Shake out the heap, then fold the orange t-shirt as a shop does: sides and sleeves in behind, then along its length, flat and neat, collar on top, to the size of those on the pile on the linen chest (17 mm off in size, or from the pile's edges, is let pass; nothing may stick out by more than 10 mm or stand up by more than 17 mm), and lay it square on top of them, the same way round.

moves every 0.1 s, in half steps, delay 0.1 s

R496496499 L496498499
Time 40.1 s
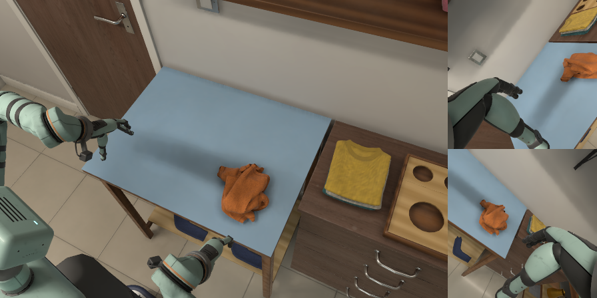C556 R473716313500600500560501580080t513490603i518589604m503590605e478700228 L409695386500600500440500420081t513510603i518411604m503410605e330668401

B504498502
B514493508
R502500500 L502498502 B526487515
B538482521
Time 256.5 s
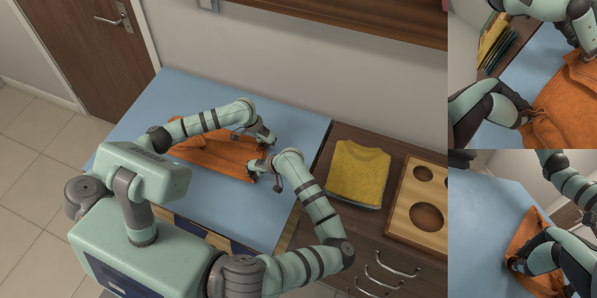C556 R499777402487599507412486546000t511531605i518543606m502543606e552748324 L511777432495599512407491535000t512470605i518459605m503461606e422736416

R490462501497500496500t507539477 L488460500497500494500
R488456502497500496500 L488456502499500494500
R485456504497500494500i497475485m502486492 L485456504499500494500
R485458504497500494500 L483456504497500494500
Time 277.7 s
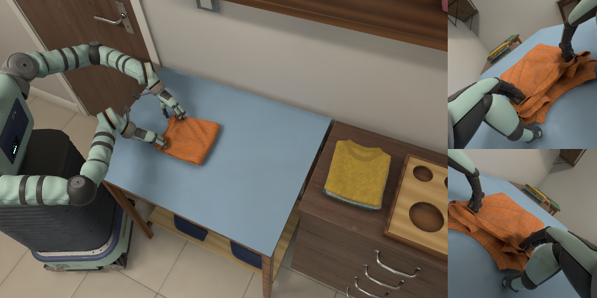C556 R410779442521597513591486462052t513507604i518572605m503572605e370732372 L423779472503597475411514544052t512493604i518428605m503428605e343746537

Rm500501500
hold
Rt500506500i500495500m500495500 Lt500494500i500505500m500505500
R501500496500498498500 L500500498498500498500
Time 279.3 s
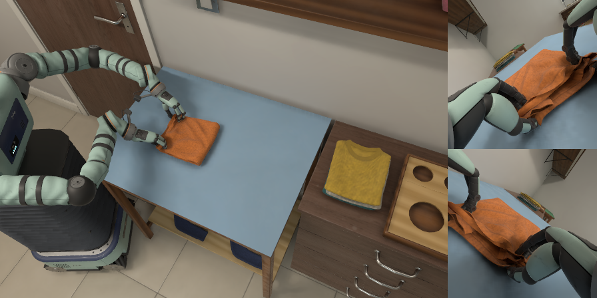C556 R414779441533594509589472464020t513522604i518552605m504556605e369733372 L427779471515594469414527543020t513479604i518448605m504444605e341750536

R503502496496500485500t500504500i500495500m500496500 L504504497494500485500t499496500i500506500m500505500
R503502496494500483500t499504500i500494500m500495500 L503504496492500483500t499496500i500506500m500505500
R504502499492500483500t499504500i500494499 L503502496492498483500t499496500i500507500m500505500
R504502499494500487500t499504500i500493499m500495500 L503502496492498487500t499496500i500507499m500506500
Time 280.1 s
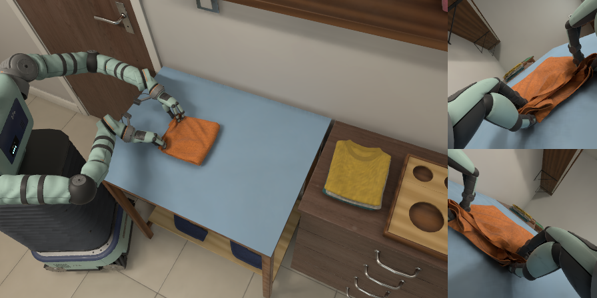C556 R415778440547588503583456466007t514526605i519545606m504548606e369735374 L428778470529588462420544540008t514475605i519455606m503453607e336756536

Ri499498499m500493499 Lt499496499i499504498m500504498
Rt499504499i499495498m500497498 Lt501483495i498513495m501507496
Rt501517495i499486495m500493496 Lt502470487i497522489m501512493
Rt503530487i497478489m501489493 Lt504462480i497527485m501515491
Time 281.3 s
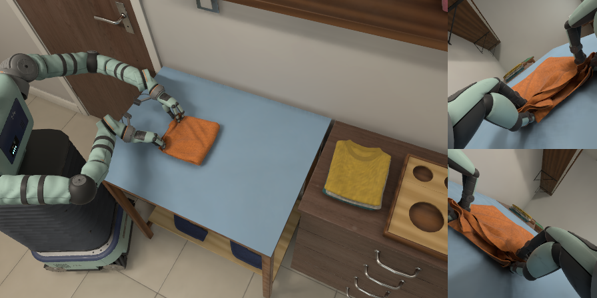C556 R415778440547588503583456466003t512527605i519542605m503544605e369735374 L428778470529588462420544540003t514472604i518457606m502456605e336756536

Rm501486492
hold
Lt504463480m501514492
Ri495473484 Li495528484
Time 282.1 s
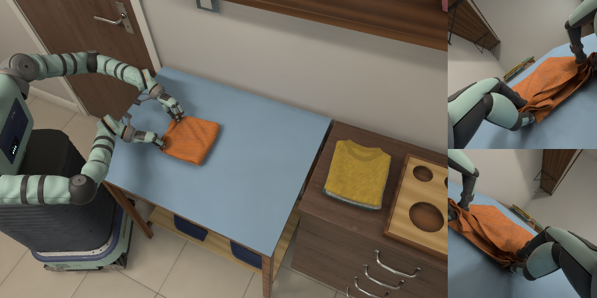C556 R415778440547588503583456466003t512527605i518542605m503543605e369735374 L428778470529588462420544540003t514472605i519457606m504457606e336756536

hold
hold
hold
hold
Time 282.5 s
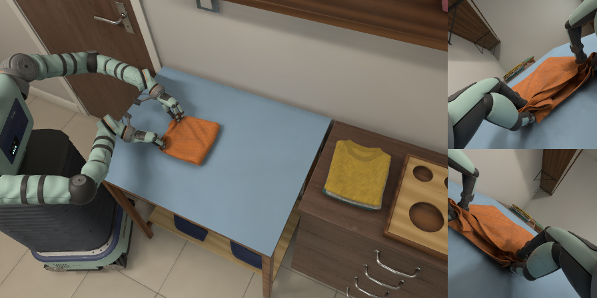C556 R415778440547588503583456466003t512527605i518542605m503543605e369735374 L428778470529588462420544540003t514472605i519457606m504457606e336756536

hold
hold
hold
hold
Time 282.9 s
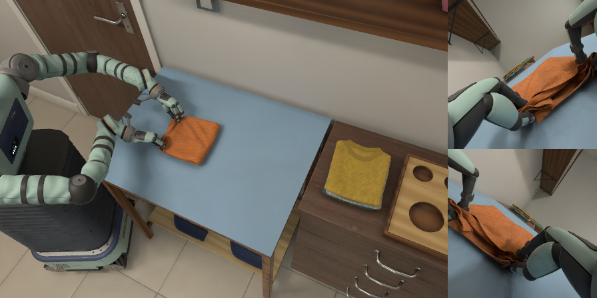C556 R415778440547588503583456466003t512527605i518542605m503543605e369735374 L428778470529588462420544540003t514472605i519457606m504457606e336756536

hold
hold
hold
hold
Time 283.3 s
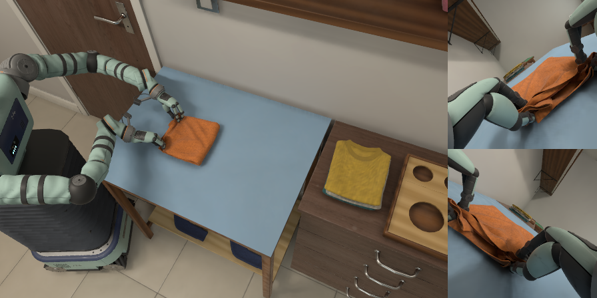C556 R415778440547588503583456466003t512527605i518541605m503543605e369735374 L428778470529588462420544540003t514472605i519457606m504457606e336756536

hold
hold
hold
hold
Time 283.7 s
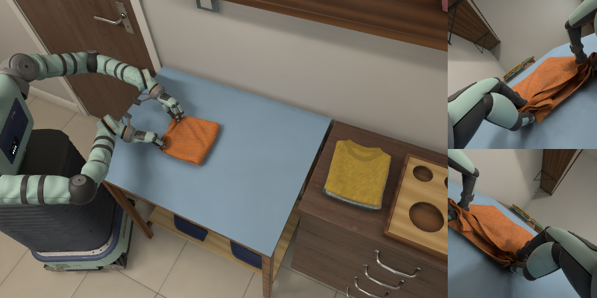C556 R415778440547588503583456466003t512527605i518541605m503543605e369735374 L428778470529588462420544540002t514472605i519457606m504457606e336756536

R500498498 L500500498
R500494498502500502500e497510496 L500496498502500502500
R502488498e497514494 L501490496501500504500
R503482496501500504500e499508496 L501482496501500504500
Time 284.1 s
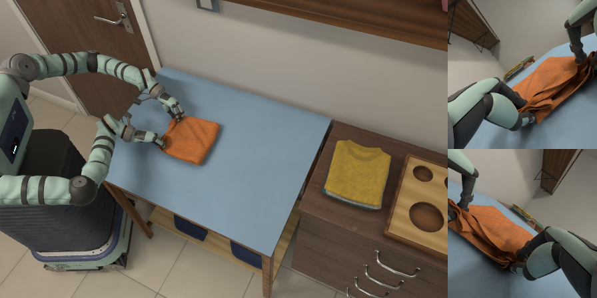C556 R415778440546588503584457466002t512527605i518541605m503543605e368736373 L428778470528588463419543540002t514472605i519458606m504457606e336755536

R501480496503502504500 L500480498501500504500
R498478498504502503500t504533484i496478487m501489494 L500478498501500504500t503467484i496523487m501512493
R498478498501500504500t503526490i497482491m501491496 L501476496504500503500t501474490i497519491m500509495
R501478496501500504500t502521493i497486493m501493497 L501476496504500503500t501480493i497516493m501508496
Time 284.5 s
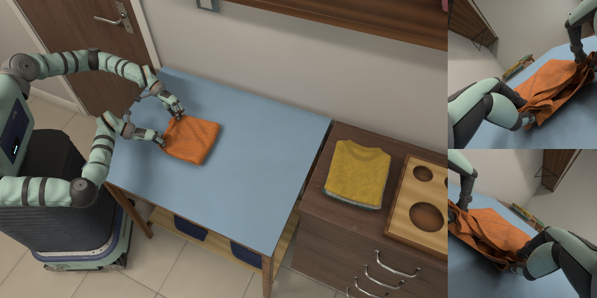C556 R416773440543590505585461465003t512527605i518541605m503543606e369736372 L429773470525590464418539541002t514473605i518457606m502458606e339752537

R501478496501500504500 L501478496501500504500t501479493
R500478498501500504500 L500480498501500504500
R500478498502500502500t502522492m500492496 L500480498501500504500
R500480498502500502500i496487494 L501480496
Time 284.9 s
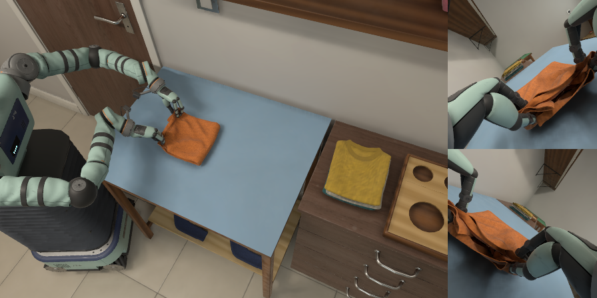C556 R417769439541591506586464464003t513526605i520541605m504543606e369734371 L429769470522591465416536542003t514474605i519459605m504458606e341749537

R498484498502500502500 L501482496502500502500t501477492
R498486498502500502500 L498486498
Ri497486493 L498492498
hold
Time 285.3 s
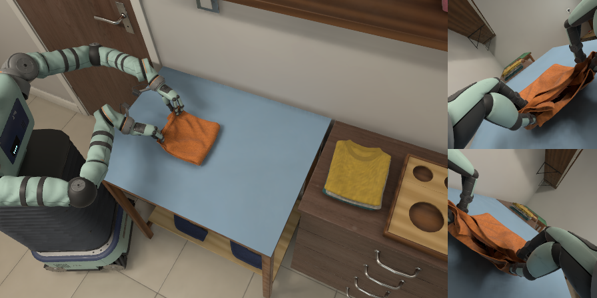C556 R417767439539592507587466464003t512526605i518541605m504543606e369733371 L430767469521592466416535542003t514474605i519459605m504458606e342747537

hold
hold
hold
R501492496 L500492498502500500500
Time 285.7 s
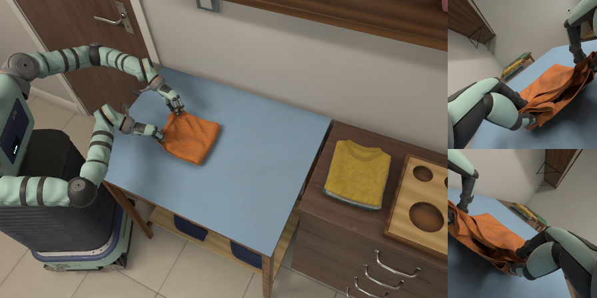C556 R417767440539592507587466464003t513526605i520541605m504543606e369733371 L430767469521592466416535542003t514474605i519459605m504458606e342747537

R505488495500500502500e504486499 L504486497502500502500
R507484493e504482499 L507482495
R507482495 L507480493
R507478495502500502500 L507476491502500500500
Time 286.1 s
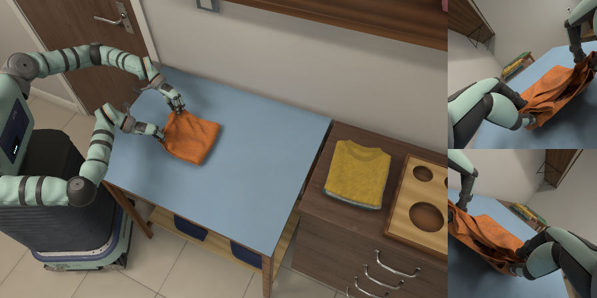C556 R419764439538592506587467464003t513526605i520541605m504543606e370730370 L432764469520592467416533542003t514474606i519459605m504458606e345745536

R509474493 L509474491502500502500
R511470491 L513472494
R512470489502498502500 L513468492502500502500
R511468491 L511464491502498502500
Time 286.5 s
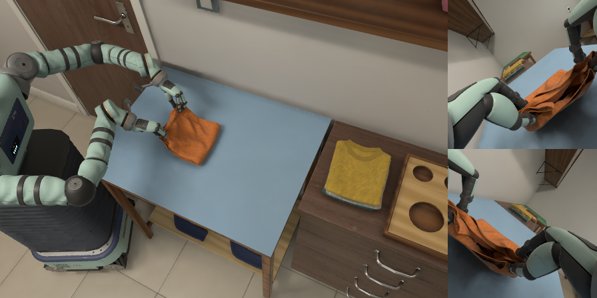C556 R421759437536593508588469464003t513526605i520541605m504543606e371727369 L435759467518593468415531542003t514474606i519459605m504458606e349741534

R511464491502498502500 L511464491502498502500
R509460491 L509462493502500502500
R509460493500500502500 L507460493502500502500
R507460493499500504500 L505458493502498502500
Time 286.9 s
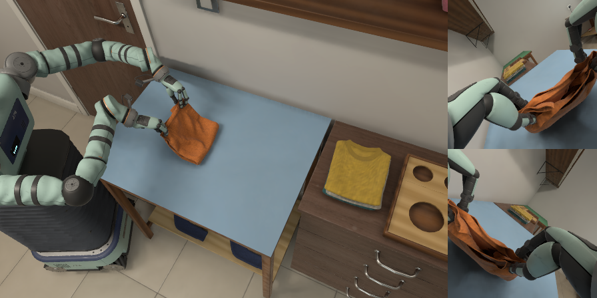C556 R424752436535593508589470464003t513526605i520541605m504543606e371724368 L437752466516594469414529542003t514474606i519459605m504458606e352738532

R505458493501498504500e503474496 L505456493502498502500
R505456493e503472496 L505456495502498502500
R505454493502500502500 L503456494
R503456494501498504500 L501456494502500502500
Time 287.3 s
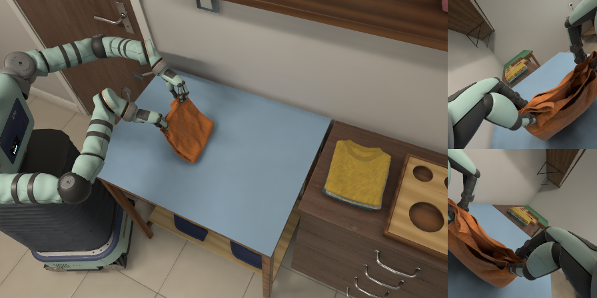C556 R426743435532594509590473465003t513526605i520541605m504543606e372718367 L438743465515594470413527541003t514474606i519459605m504458606e355732530

R503456496 L501456496501498504500
R501460494502498502500 L501458496
R499462496 L499460496502498502500
R497466496502498502500 L496464497502496502500
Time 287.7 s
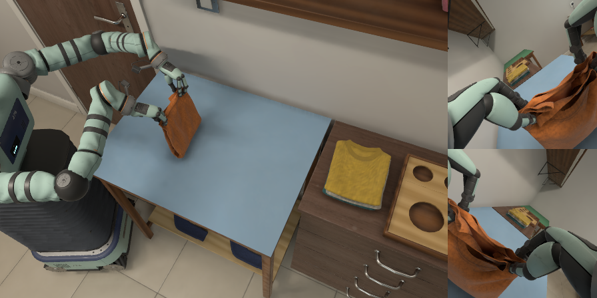C556 R427734434530595511591475466003t513526605i520541605m504543606e372712367 L439734465513595471412524540003t514474606i519459605m504458606e358725528

R494468497502494502500 L490468499502496502500
R486468498500492502500 L482470500502494502500
R478470497500492502500 L474470501502492502500
R474472499501492504500 L466470499500492502500
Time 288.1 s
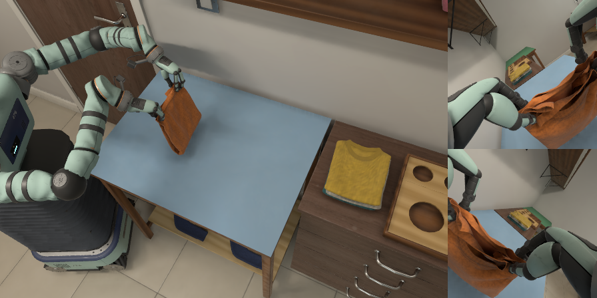C556 R424727434528595513593477471003t513526605i520541605m504543606e372709365 L436727465512595473409522536003t513474606i519459605m504458606e358720530

R472472498501492504500 L462472501500492502500t502473490i496516492m500509495
R468474496502492502500 L460474501502492502500t502470487i496518490m500510494
R466476495502492502500 L456476500502492502500t503467485i496520489m500512494
R466478495500492502500 L456478500502494502500t504464482i495523487m501513493
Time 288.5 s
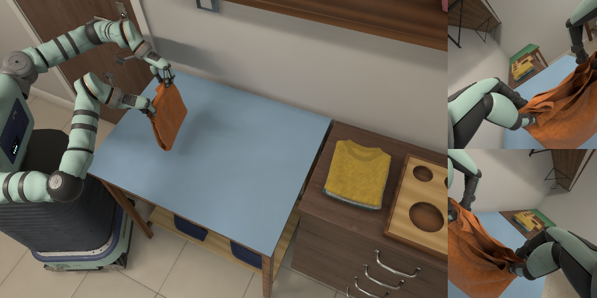C556 R419723434525596515595479475003t513526605i520541605m504542606e372707363 L429723466513596474407521531003t513474605i519459605m504458606e356717533

R468482496500492502500 L456480498501494504500t505461480i495525485m501514492
R470484496501492504500 L460482499499492504500t505460478i495526484m500514491
R473484494501492504500 L462484497500490502500t504465483i496522487m501512492
R473484494500490502500 L462486497502490502500t503472488i497518491m501510494
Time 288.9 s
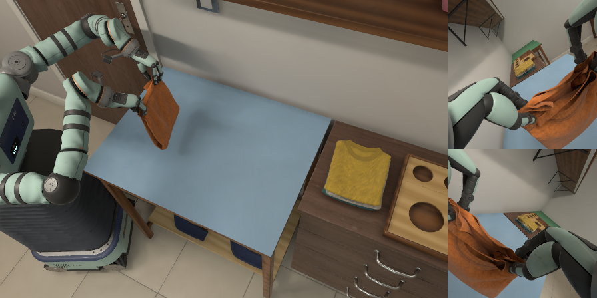C556 R412720434522596517596481481003t513526605i520541605m504542606e371704360 L420719466512596475405519525002t513473605i519459605m503458606e352713537

R473486492500490502500 L462486495502490502500t502477492i497515493m501508495
R471486492500490502500 L460486495500490502500
R471488492500490502500 L460486495500490502500
R473488492500490502500 L461488493500490502500
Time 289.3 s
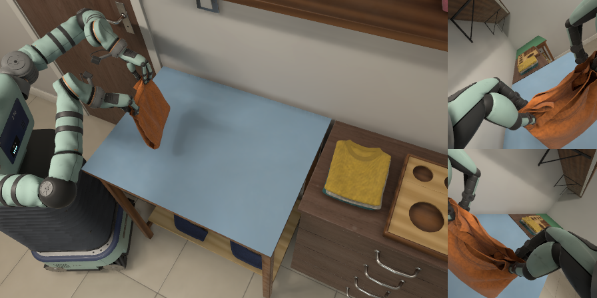C556 R407717433520596518598482489003t513526605i520541605m504542606e370703357 L412717465513596476403518518003t513474606i519459605m505458606e350708540

R473488492500490502500 L461488493502490502500
R473490492500490500500 L463488493502492502500m500509496
R475492491500490502500t501523492 L467490492500492502500
R479492491500492502500 L469494492500492502500
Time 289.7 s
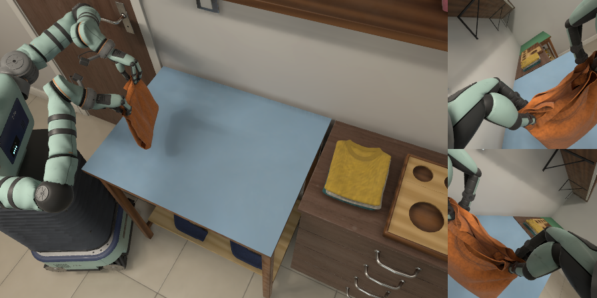C556 R401716431517597519598483496003t514526605i520541605m504542606e370702353 L404715464514597478402516511003t513474606i519459605m505458607e348704541

R481494493502494502500 L471494494500494502500
R481496493502494502500 L474494495500496500500
R483496494500494500500 L476496495500496500500
R487496494500496500500 L480496495502496502500
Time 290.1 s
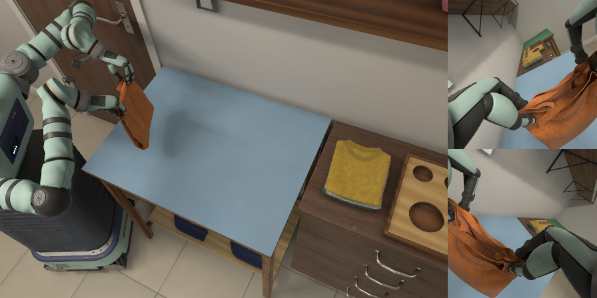C556 R397715430515597521599484501003t514526605i520541605m504542606e369701350 L398715463514597478401516506003t513474606i519459605m505458607e347701541

R488496496500496502500 L484496496502496502500
R492496497
L494496497
hold
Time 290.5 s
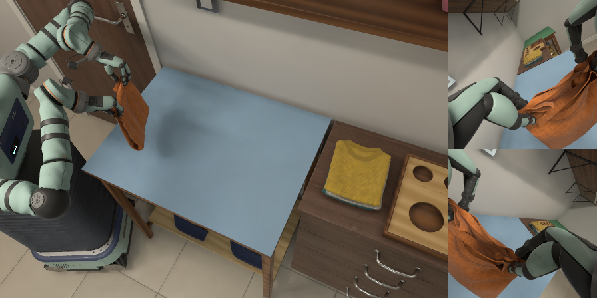C556 R396715429514597521599485504003t514526605i520541605m504542606e369701349 L396715462514597479401515504003t512474606i519459605m505458607e346699541

hold
hold
hold
hold
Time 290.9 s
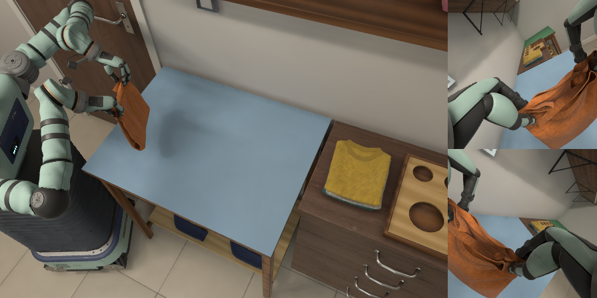C556 R396715429514597521599485503003t514526605i520541605m504542606e369701349 L395715462514597479401515504003t512474606i519459605m505458607e346699541

hold
hold
hold
hold
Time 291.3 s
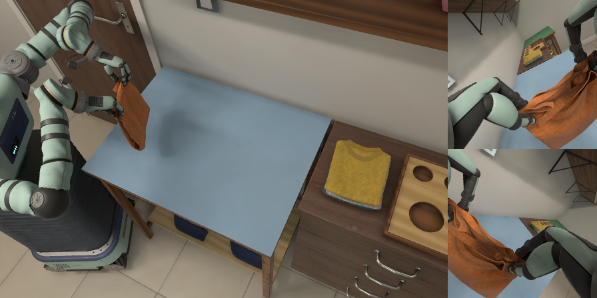C556 R396715429514597521599485503003t514526605i520541605m504542606e369701349 L395715462514597479401515504003t512474606i519459605m505458607e346699541

hold
hold
hold
hold
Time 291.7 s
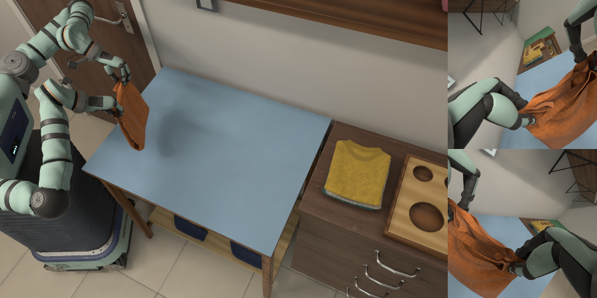C556 R396715429514597521599485503003t514526605i520541605m504542606e369701349 L395715462514597479401515504003t512474606i519459605m505458607e346699541

B500498502
B500492509
B501482518
B501471528
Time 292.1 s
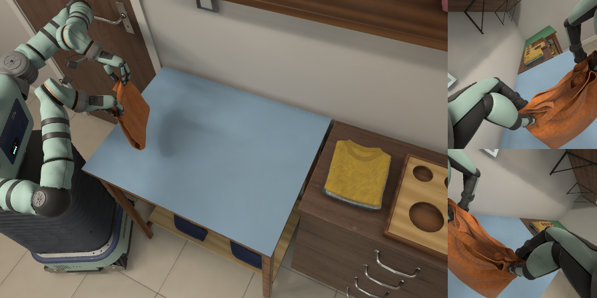C556 R396715430513597521599485506003t514526605i520541605m504542606e371701348 L395715463514597479401515501003t512474606i519459605m505458607e344699539

B501462538
B502454546
B503447553
B504442559
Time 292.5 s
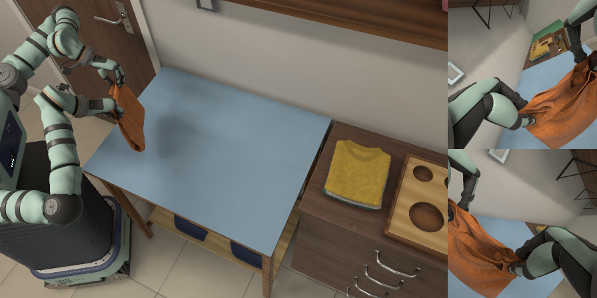C556 R396715427511597523597485517003t514526605i520541605m504542606e379701344 L391715459517597481402515490003t512474606i519459605m505458607e334698532

B505437564
B505435566
B504434567
B504434566
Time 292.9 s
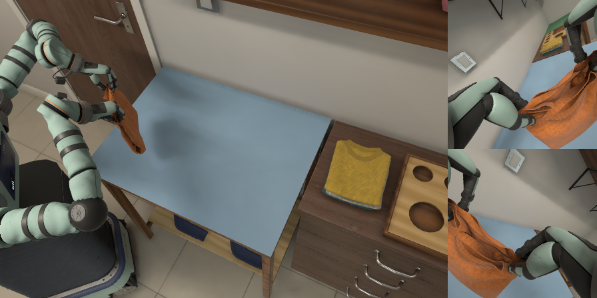C556 R397715423505597525591485539003t514526605i520541605m504542606e400701338 L385715454520597485406515468003t511474606i519459605m505458607e311699510

B505436564
B504440560
Li497513494 B503445556
B503452549
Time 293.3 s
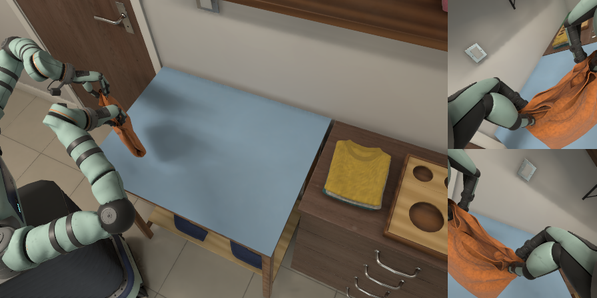C556 R398715420501597525583485553002t515526605i520541605m504541605e414701338 L381715448522597489413515453003t511474606i519460605m505457607e300699494

Ri496487494 L496496501 B502460541
B501468532
B501477523
B501488512
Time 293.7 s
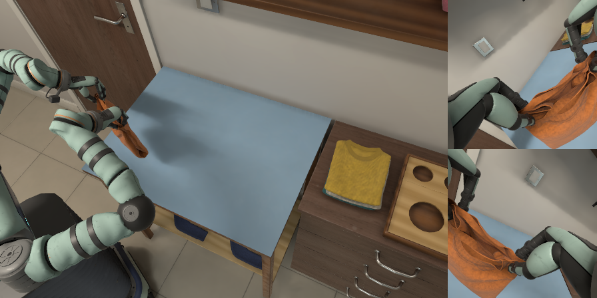C556 R400715418498597525576485563002t514526605i519540605m504541605e427701339 L379715444523597492419515443003t511474606i518460605m505457607e292699477

B500495504
B501494502
B504488505
B506481509
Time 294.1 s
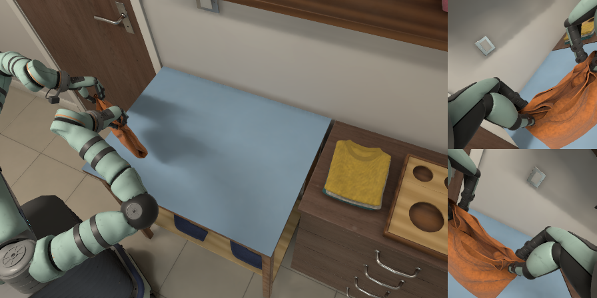C556 R400715419498597525575485564002t514526605i519540605m504541605e430701338 L379715444524597492420515441003t511474606i518460605m505457607e293699474

B508473511
B510466514
B512460517
B513455519
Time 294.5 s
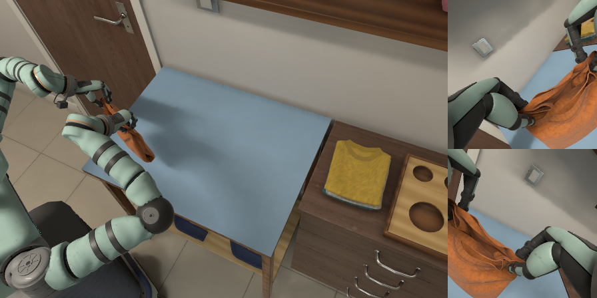C556 R408715414497597525573485567002t514526605i519540605m504541605e438701336 L387715439524597493422515439003t510474606i518460605m505457607e298699468

B515450521
B517446523
B518442525
B519438526
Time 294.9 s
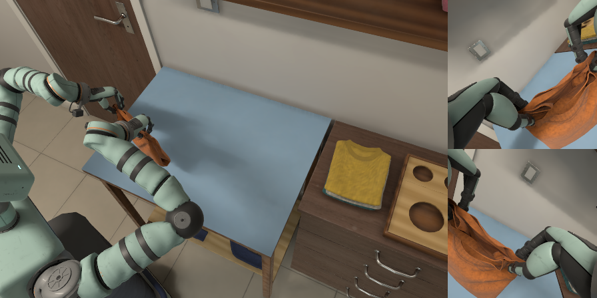C556 R422715408495597525568485572002t515526605i519540605m504541605e457701332 L399715431525597495427515433003t510474606i518460605m505457607e308699455

B520435527
B520434528
B520433528
B521433528
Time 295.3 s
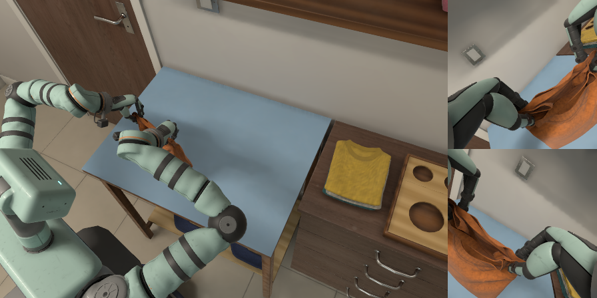C556 R442715401493597524562485577002t515526605i519540605m504541605e482701328 L417715422525597497433515428003t510474606i518460605m505457607e323699438

B521433528
B520434528
B520436528
B519439526
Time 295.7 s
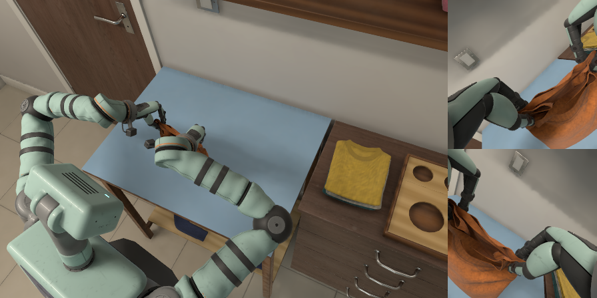C556 R462715396491597524555485582002t515526605i519540605m504541605e508701327 L435715415525597499439515422003t510474606i518460605m505457607e340699423

B518442524
B516446523
B515451521
B513456519
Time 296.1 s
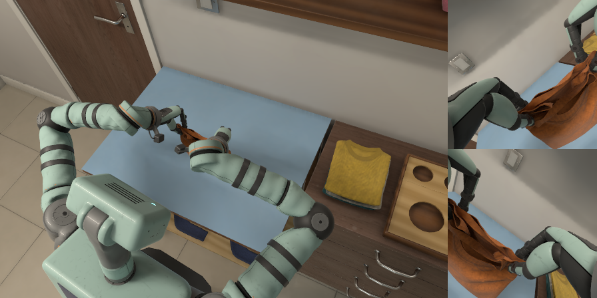C556 R479715393489597523548485586002t515526605i519540605m504541605e531701328 L451715410525597501445515418003t510474605i518460605m505457607e356699410

B511462516
B509468513
B508474511
B506481508
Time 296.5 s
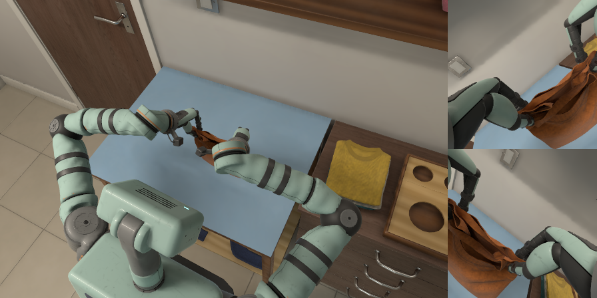C556 R491715391488597522544485589002t515526605i519540605m504541605e549701330 L462715407525597502450515415003t509474605i518460605m505457607e369699401

B503488505
B501494502
B500494501
B500487502
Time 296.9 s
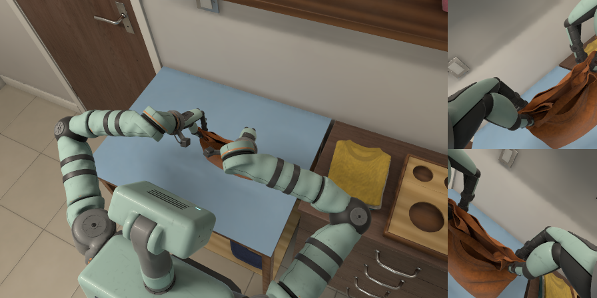C556 R494715391488597522543485589002t515526605i519540605m504541605e551701330 L464715406525597502450515414003t509474605i518460605m505457607e371699400

B500476503
B500465504
B500456505
B500448507
